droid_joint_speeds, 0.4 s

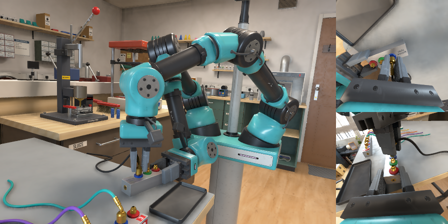R joints -14 64 114 -150 87 -20, 694 -9 23, 96 -24 -12, -24 -97 0, 35. L joints -24 65 62 -21 63 -103, 758 -32 60, 0 0 -100, 68 -74 0, 15. Camera 1176 273 268, -86 -48 -15, -50 87 6

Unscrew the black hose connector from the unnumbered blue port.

[0.00, 0.00, 0.00, 0.00, 0.00, 0.00, 1.00, 0.00, 0.00, 0.00, -0.01, 0.00, 1.98, 0.91]
